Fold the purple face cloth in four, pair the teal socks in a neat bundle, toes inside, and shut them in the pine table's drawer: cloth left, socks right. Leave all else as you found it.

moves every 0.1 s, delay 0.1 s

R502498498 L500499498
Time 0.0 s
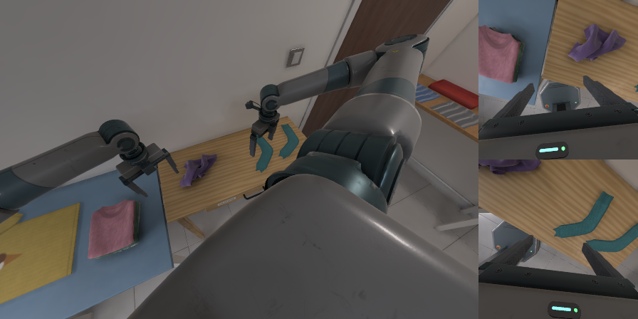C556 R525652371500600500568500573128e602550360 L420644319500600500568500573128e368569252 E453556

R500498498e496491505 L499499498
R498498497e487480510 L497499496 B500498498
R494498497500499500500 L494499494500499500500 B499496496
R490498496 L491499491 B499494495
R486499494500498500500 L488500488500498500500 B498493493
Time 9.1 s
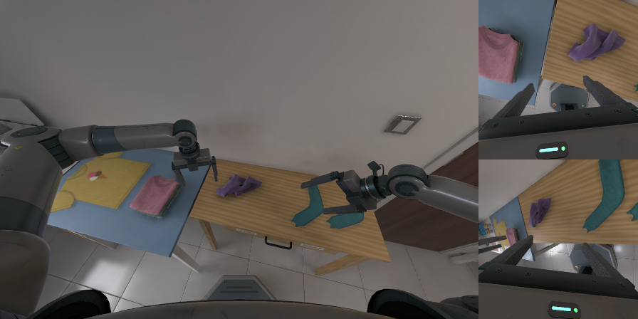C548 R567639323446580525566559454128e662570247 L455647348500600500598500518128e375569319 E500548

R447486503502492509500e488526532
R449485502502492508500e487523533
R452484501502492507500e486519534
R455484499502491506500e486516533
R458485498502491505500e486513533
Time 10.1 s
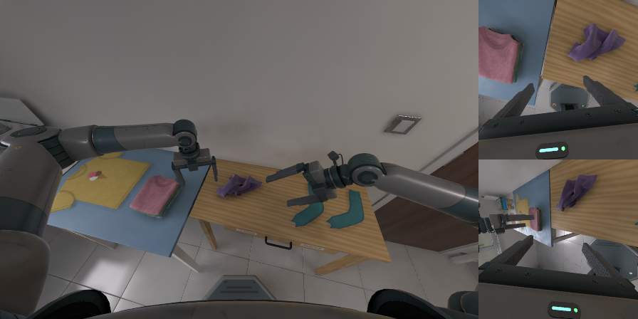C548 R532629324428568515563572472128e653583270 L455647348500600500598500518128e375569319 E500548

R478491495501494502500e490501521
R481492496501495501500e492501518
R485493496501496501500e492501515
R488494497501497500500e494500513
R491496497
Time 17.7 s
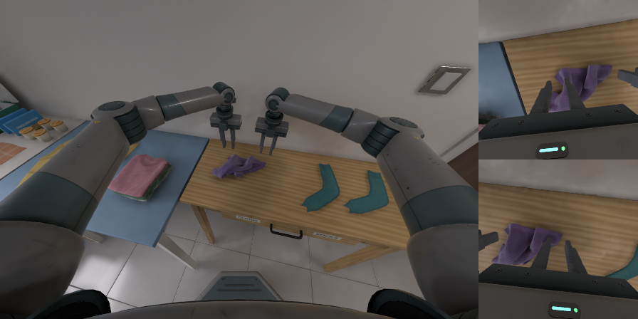C549 R529638383496600501597504475034e599570329 L485637393504600499598496478034e418563337 E500548

R499534498 L498535499
R499540498500500499500 L499541499
R499541498 L499541499
R499536498 L499537498
R499529498 L499529499
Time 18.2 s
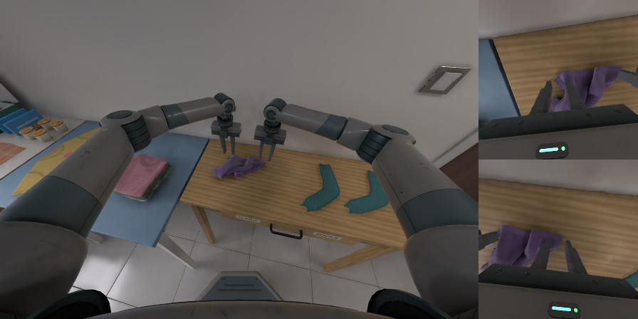C549 R529649382497600501597503475034e598577328 L485650393504600499598496478034e419570336 E500548

R500522499501500500493 L499522498501500500493
R499513499 L500513499
R499507499501500500486 L500507498501500500494
R498503499500500500500 L501504499
R498503500500500500494 L501505499500500500494
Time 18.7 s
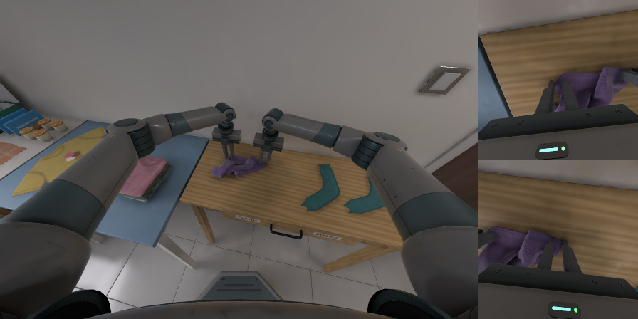C549 R529658383497600501597503475020e596581328 L485657393504600500598496478020e420575336 E500548

R498503500
R498504500500500500497 L501505498
hold
hold
R499504499499500500494 L501505499500500501493
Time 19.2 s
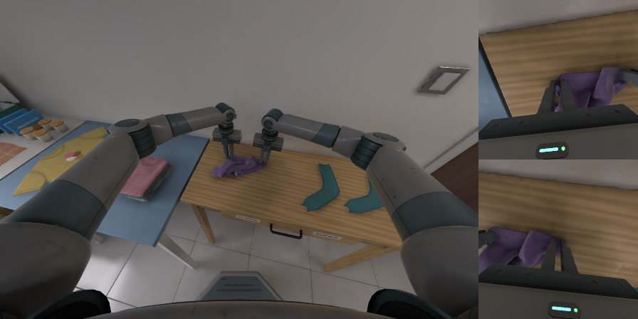C548 R528658383497600502597504475011e596582329 L485658393504600499598496478014e421576336 E500548

R499504499499500500494 L501505499500500501493
hold
hold
hold
hold
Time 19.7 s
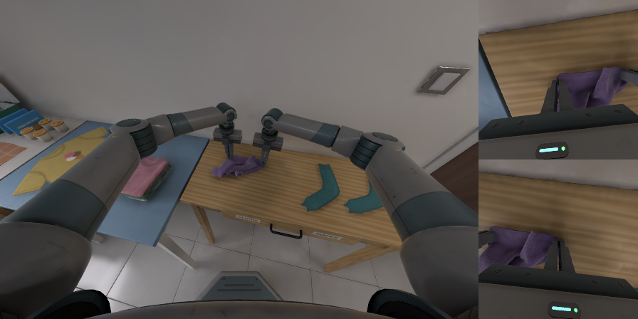C548 R528658384496600501597504475004e596582329 L486658393503600499598497478006e422575337 E500548

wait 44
R500498499 L499500499
R500486499 L499489499e499491502
R501471499501500499500e504483503 L499475499502500500500
R502454499503500499500e508474504 L500458500504500499500
R505442499506499498500 L501445500506500499495
R509438500508499497500 L502439501508500499500
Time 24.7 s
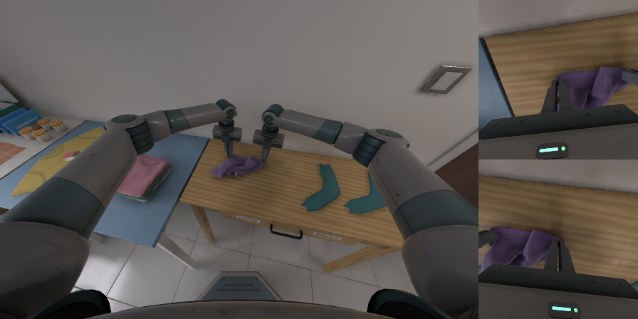C549 R528651383497600502597503475004e597577328 L485652392503600500598497478005e420571336 E500548

R513438502510499496500 L503438503510500499500
R518439505510499496500 L504439506511500499500
R522441505510499496500 L505440508511500499500e491467500
R524441506510499496500 L506440509511500499500
R526442506510499496500 L506440510511500499500
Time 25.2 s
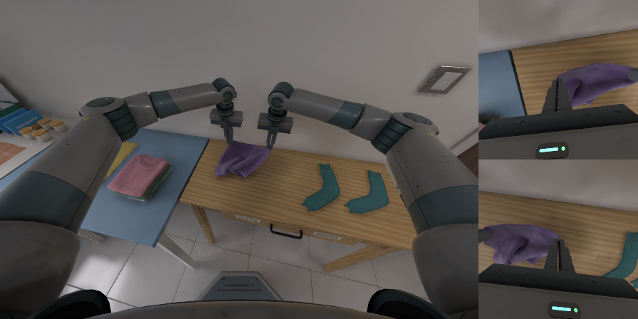C549 R534628384501599514597502477004e604565328 L487629395505599513598498478003e413559337 E500548

R526443506511499496500 L506441510511500499500
R525446506510499497500e518470492 L506444510510500499500
R522451505509499497500 L506450509510500499500e500475499
R519457504508500497500 L505457507508500499500e501479499
R516465503506500498500 L504464506507500499500e501481499
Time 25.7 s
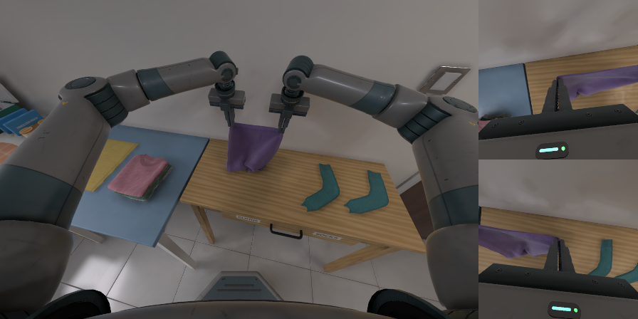C549 R543606387505596528598501478004e612553325 L489607399506596527598500478003e412547337 E500548

R511475502505500498500 L502474504505499499500
R507485501
L499493501
hold
hold
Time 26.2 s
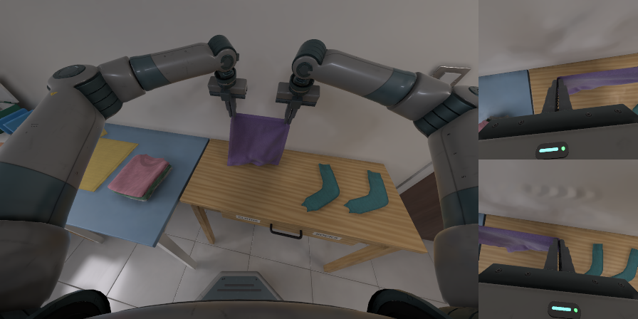C549 R548597388507594534598500479004e615548323 L491597401508594533598499478003e412542336 E500548

hold
hold
hold
hold
hold
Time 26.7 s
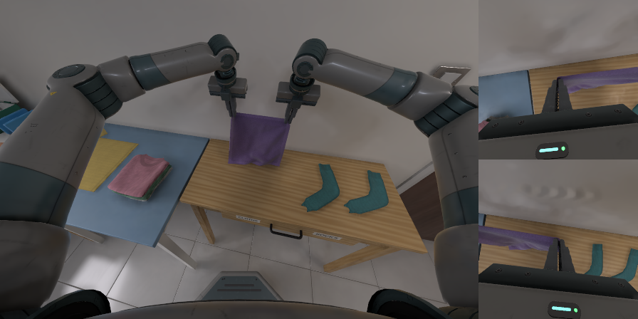C549 R548597388507594534598500479004e615548323 L491597401508594533598499478003e412542336 E500548

hold
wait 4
R498507488 L495507489
R495515477 L493515477
R492523462 L490523463500500501500
R490527453 L488527453
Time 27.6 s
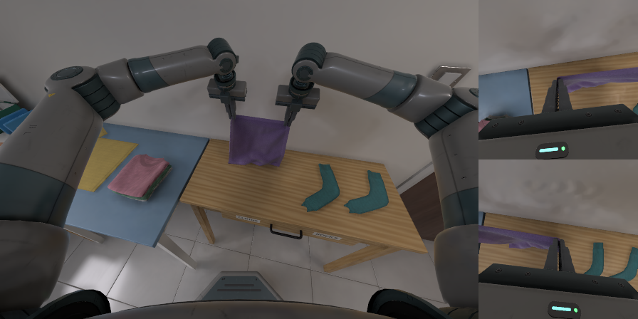C549 R547599385507594534598500478004e616548322 L490599397508594534598499478003e410543336 E500548

R488529447498500500500 L486529447499500501500e475516493
R488531445497500500500 L486531445497500501500e477515493
R488531445494500501500 L486532445494500502500e479513493
R489533445491500501500 L486534445491500502500
R489534445489500502500 L486535445489499503500
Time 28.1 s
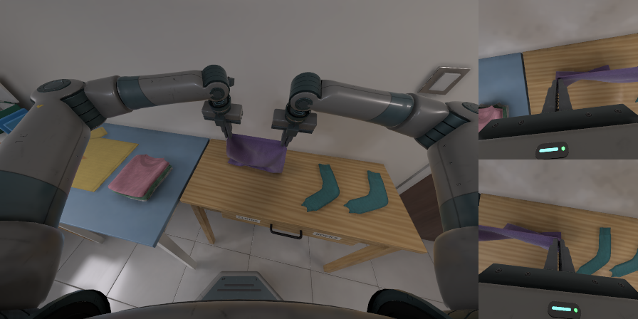C549 R542610366506595532598500479004e619555321 L486610378507595531597500478003e400548333 E500548

R489535445488501502500 L487535446488499503500
R489534445488501502500 L487533446488499503500
R488532444488500502500e498520499 L486532445488500503500
R488528442488500502500 L485528443488500504500
R487523441488500502500 L485525441488500504500
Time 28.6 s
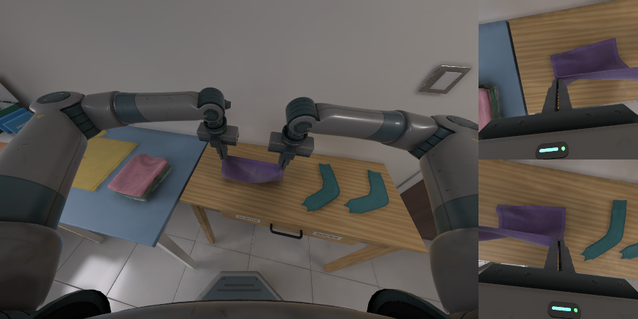C549 R538623345504598518598500478004e619563320 L482623358505598517598499478003e395554331 E500548

R488518442488500502500 L486518442489500504500
R488512445489500502500 L486512445489500503500
R490507452490500501500 L488507452490500503500
R492503460492500501500 L490504461492500502500e494503497
R495501473 L493502474e496500498
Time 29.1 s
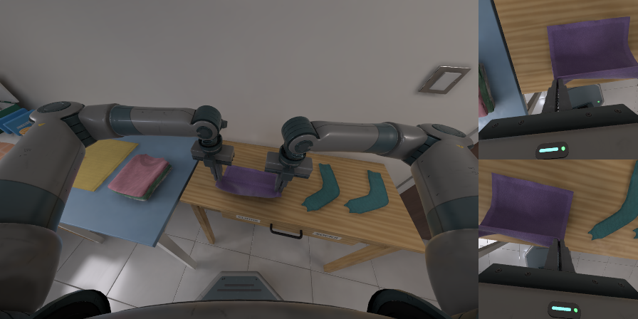C548 R533629325501600504598500479004e617569320 L477629337501600504598500478003e392559330 E500548

L495501485
R499501492498500500500
R500501496 L498500497499499501500
hold
hold
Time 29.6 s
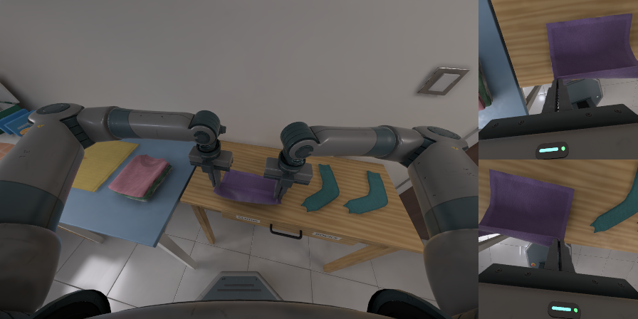C548 R532630320500600501598500479004e617571320 L476630333501600500598499478003e391560329 E500548

hold
R502500509 L500500510
R504501520 L502500522
R506502532500501499500 L505500535500501501500
R507503538 L506500542
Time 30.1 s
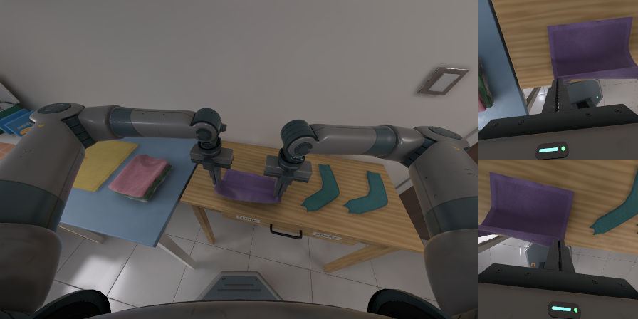C548 R533630324500600500598500479004e617571320 L477630336500600500598500478003e392560330 E500548

R508506541500502500500 L507503546
R508509542500502500500 L507506546501501500500
R509515540 L508512545501501500500
R509520538 L508518543
R509525535500501499500 L508524540501501501500
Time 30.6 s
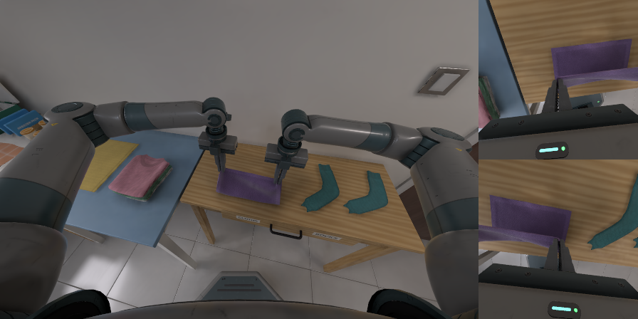C549 R536634339500600500597500477004e618571319 L480632354500600500597499477003e397561332 E500548

R509529533500502499500 L508529537501501501500
R508533529 L507534533e522517506
R508536525e496515500 L506538529501501500500e520519504
R507536520501501500500 L504539523501501500500
R505534516501501500500 L503537519
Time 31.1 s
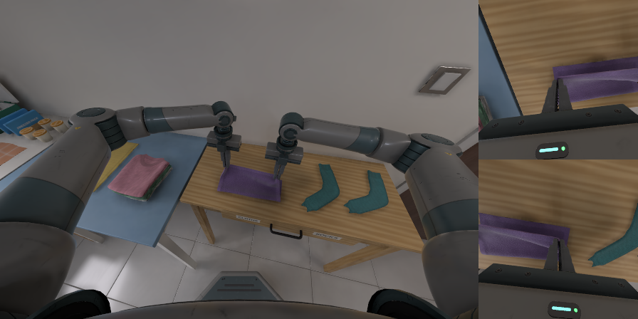C549 R539645352500600499597500475004e617575319 L483644367500600499597500475003e405566334 E500548

R504529511 L502533513501501501500
R503523507 L501527509
R502515504 L500517505
hold
R500503500500501499500
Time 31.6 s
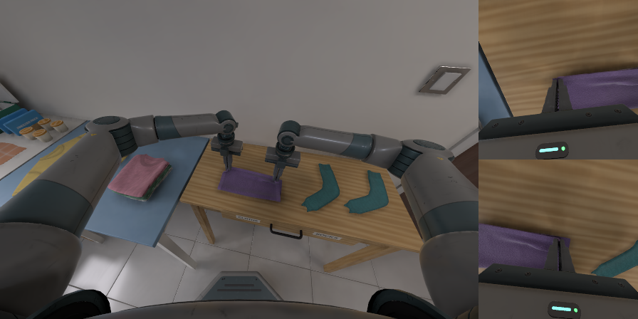C549 R540654356500600500597500475004e616580318 L485654372500600500597500474003e409572334 E500548

R500501499 L498501500500500500500
hold
hold
hold
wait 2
R502500498500500500540 L495500499500500501540
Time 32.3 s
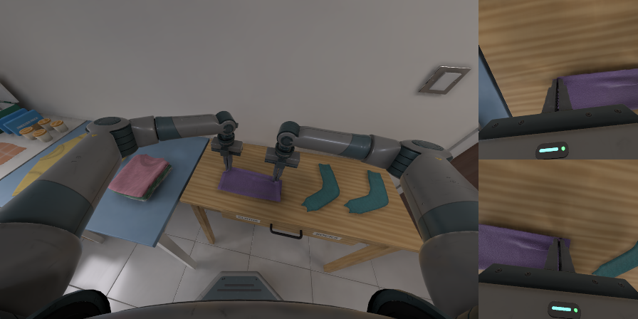C549 R540655356500600500597500474004e616580318 L485655372500600500597500474003e410573334 E500548

R505500497500500500540 L492500500500500500540
R509499496500500500535 L489499501500500500526
R513495495 L487496502
R515485495 L488486502
R518474494500499500500 L492475500
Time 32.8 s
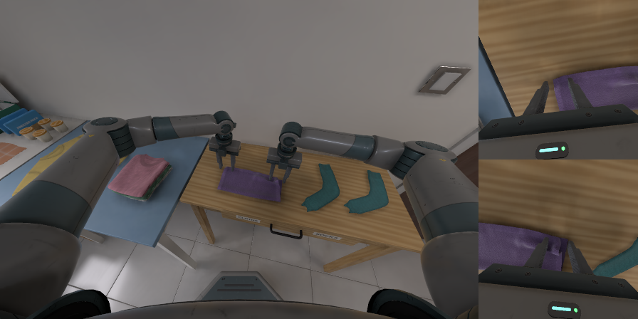C549 R542655355500600500597500474050e618580316 L482655373500600500597500474050e408572333 E500548

R521464493500493500500 L502462495e498479503
R526460492500485500500 L513456487e506475506
R530462491499476500500 L529460478500500501500
R533465490499469500500 L542469470501500503500
R535469490499465500500e528476480 L551480465501500504500
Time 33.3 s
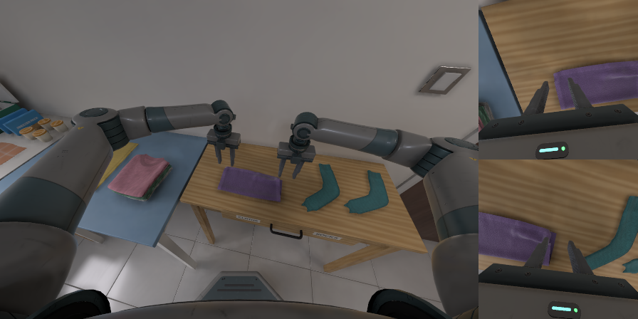C549 R551643353500600501599500486050e626572312 L484642371500600500597500474050e407565334 E500548

R537472491499463501500 L555487463501500504505
R539475494499462501500 L556490463501500503500
R539478498499462501497 L557492463501500503500
R538482507500462500500 L558494464501500503500e561496506
R537487516500462500500 L559497466501500504500
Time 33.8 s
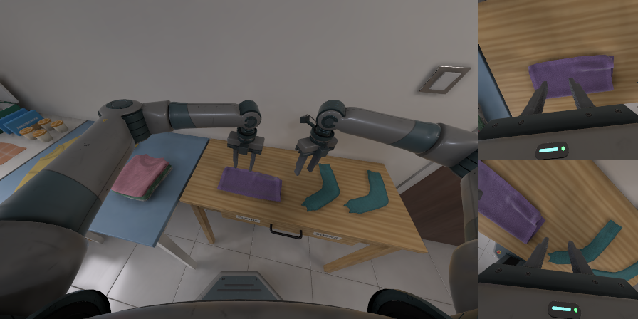C549 R566632350499600499594502534050e637564303 L504636357495600502597505474055e424562339 E500548

R533494525500462500500 L558501469
R529499532500462500500 L557505473500500503500
R525503537500462500500 L552507478500500503500
R521505540500462500500 L546508482
R519506540500462500500e486499516 L538507486501501502500
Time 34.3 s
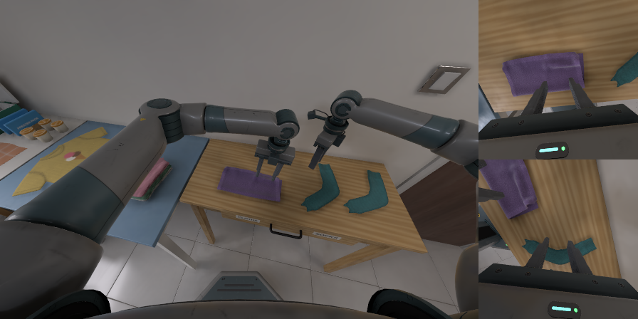C549 R578630360498600498565503576047e639562301 L527637346490599502596510475055e449562339 E500548

R518506539500463500500 L530506489
R516506535501466500500 L519503493
R513505530501471500500
R509503520501481500500
hold
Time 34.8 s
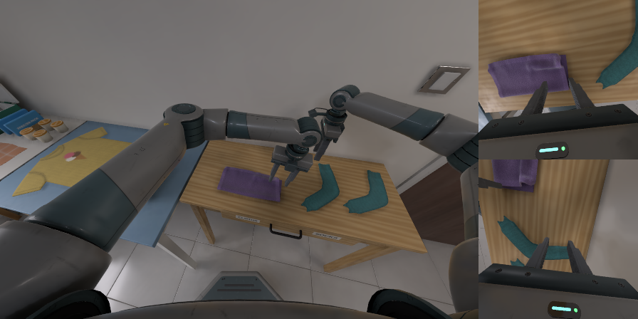C549 R586633375499600496523504597047e634562306 L538640342488599503596512474055e461564336 E500548

hold
R500499500
hold
hold
R499499499500500500500
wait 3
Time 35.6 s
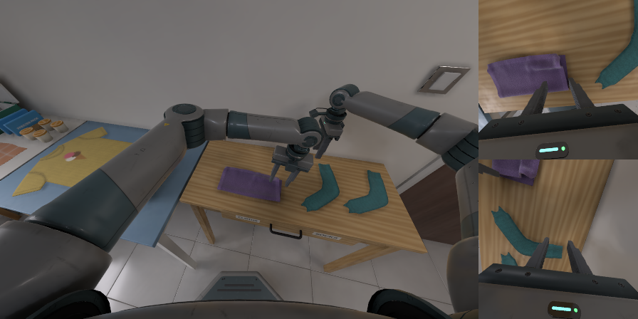C549 R587633378499600497514503599047e633562307 L538640342488599503596512474055e462564336 E500548

hold
L499508502500499500500
L499518504
L500530505500498500500
L500535505
L500535504e505520495
L499531503e505517496
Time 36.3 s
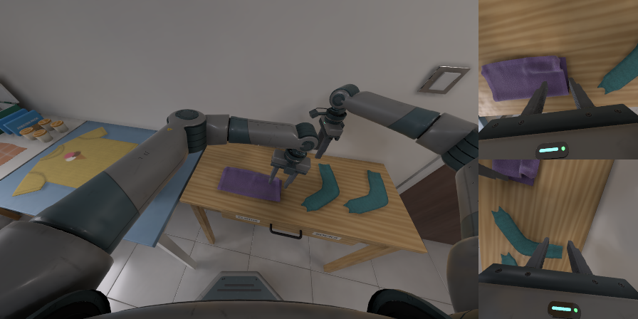C549 R587634378499600497514503599047e633562308 L539647344488599503596512475055e462569335 E500548

L499525502
L498519500501500500486
L497511500
L494506501501500500473
L492502501
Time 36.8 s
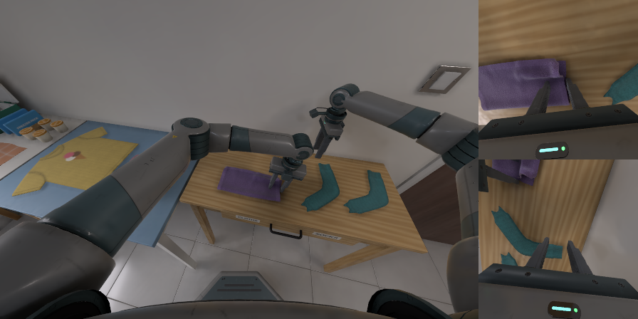C549 R587633378499600497514503599047e633562307 L538657345488599503596513476041e463574334 E500548

L490502501500500500490
L489502501500500500490
L490503501500500500496
hold
L495503500500500500493
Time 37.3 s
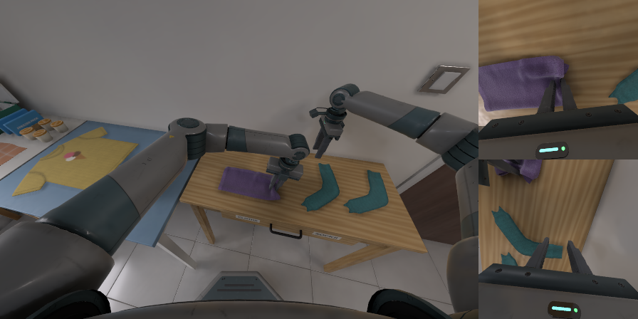C548 R587633378499600497514503599047e633562308 L536657345488599504596512476015e460574335 E500548

L496502500499500500493
hold
hold
hold
hold
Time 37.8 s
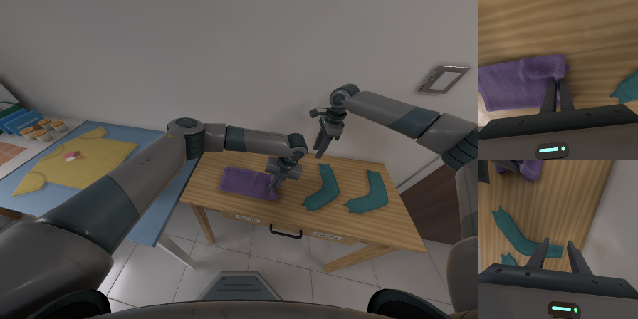C548 R587633378499600497514503599047e633562308 L535657346488599503596512475009e460574335 E500548

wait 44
L497501499
L493494500
L489484501
L482471503499499496500
L477460505498500491500
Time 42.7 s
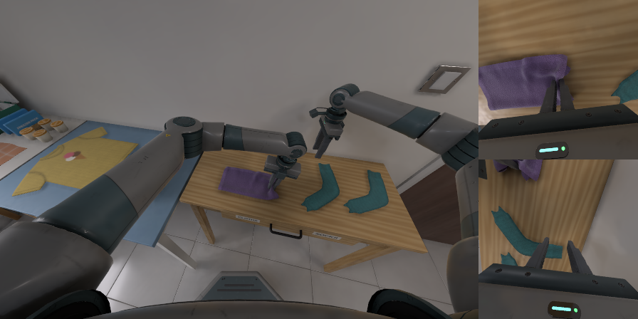C549 R587633378499600497514503599047e632562308 L533655346488599503596512475009e458573335 E500548

L470456507497500486500e437482510
L464457507496500483500
L457464509495500481500
L453472510495500481500
L449483511495500480500
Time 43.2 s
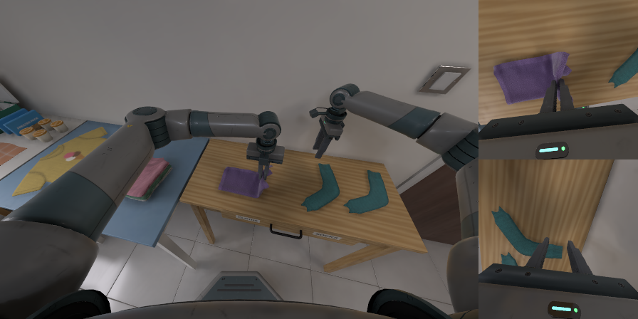C549 R587633378499600497514503599047e633562308 L521640349508600498597492476008e435568339 E500548

L447493512495500481500
L446504512495500481500
L447513512495500481500
L449521511495500481500e431531465
L453526511495500481500e441532464
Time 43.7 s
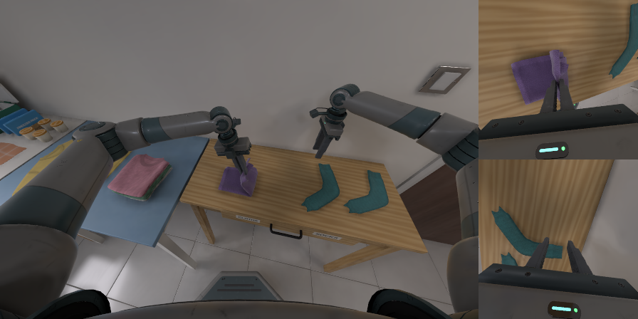C549 R587633378499600497514503599047e633562307 L501639354533594492591466477008e402575331 E500548

L458528509496500483500e452530466
L464526508496499485500e462527469
L471521506497499488500
L479516504498499490500
L487510502
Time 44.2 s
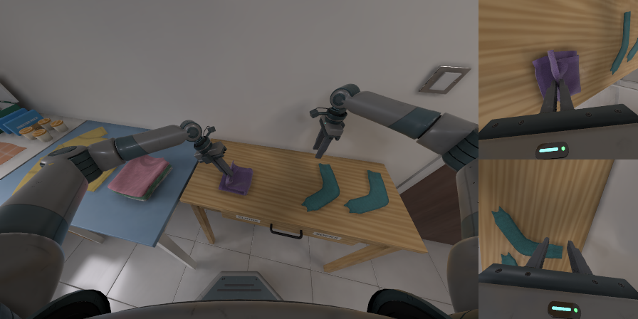C549 R588633378499600497514503599047e633562307 L487649358552584487582446480008e383585318 E500548

hold
L497501500
hold
hold
hold
L498496499500500500540
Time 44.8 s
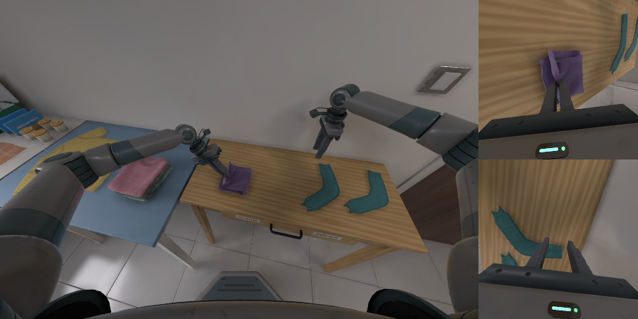C549 R587633378499600497514503599047e633562307 L484651358556582487580443480008e379588315 E500548

L496493500500500500540
L490491502500500500522
L483490503
L474488505
L469483507
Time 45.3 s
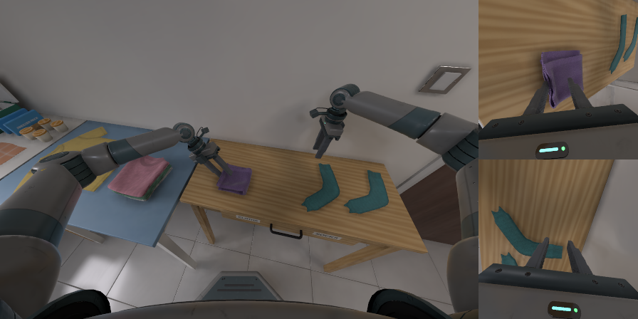C549 R587633378499600497514503599047e633562307 L482649359555582487580443480050e378587315 E500548

L472472506500498502500
L481459504500496504500
L504449497499490508500
L526447490498485513500e515460524
L552458481498481516500
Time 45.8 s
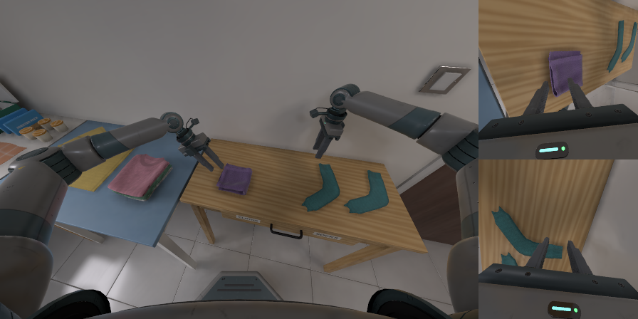C549 R588633378499600497514503599047e634562307 L473638361553584489582446484050e373580313 E500548

L570473476498479519500
L582488472498478519500
L586497471498478519497
L585503471498478518500
L582507472499479517500e608487533
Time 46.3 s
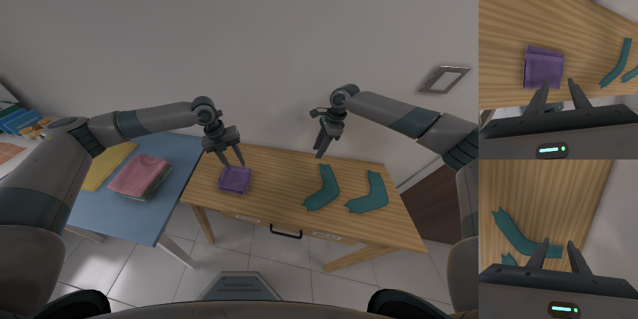C549 R587633378499600497514503599047e633562307 L498628353533594497594467509047e395568330 E500548

L574510473499480516500e604490523
L567511475499482514500e598491514
L557511479499484512500e586496506
L548509482499487511500
L539508485500490509500
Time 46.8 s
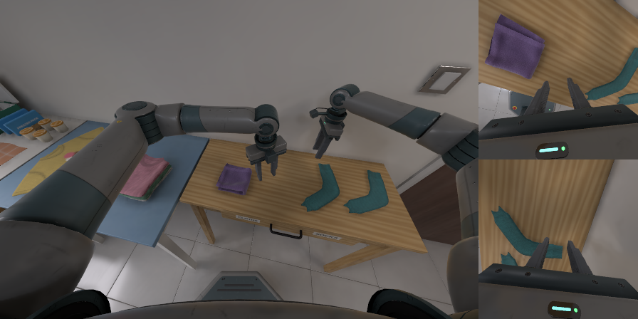C549 R587633378499600497514503599047e633562307 L527632343512599501593488534047e434564339 E500548

L530506488500492507500
L519503492
hold
hold
hold
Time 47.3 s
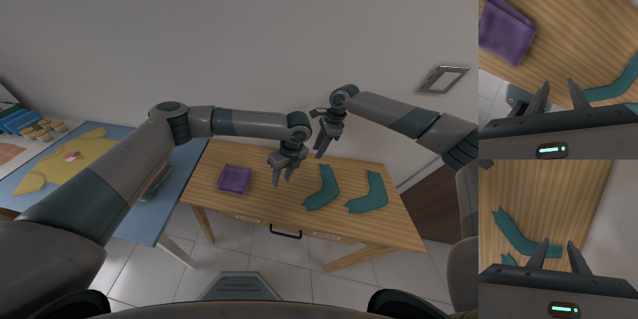C549 R587634378499600497514503599047e632562308 L539635339502600501590497544047e452564338 E500548

hold
hold
B500499499
B499492494
B497479484
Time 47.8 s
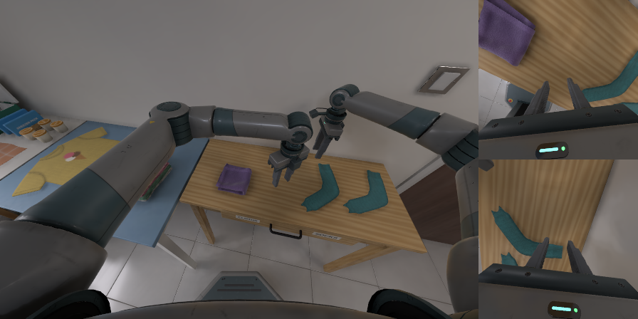C549 R587633378499600497514503599047e633562308 L539635339503600502590497544047e452564338 E500548

B495464472
B493453462
B492446457
B491444456
L498499499 B492448459
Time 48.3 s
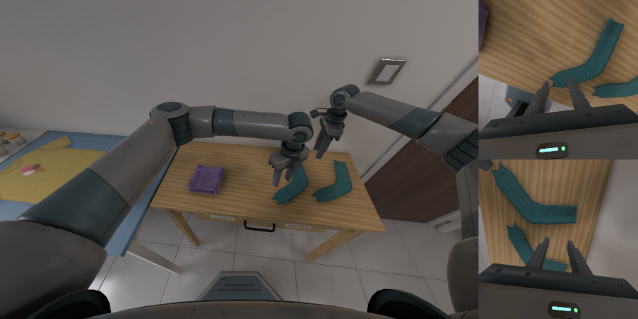C549 R587634377499600497514503599047e628562309 L539635339503600501590497544047e447564337 E500548

B494458465
B496471475
B498486488
hold
hold
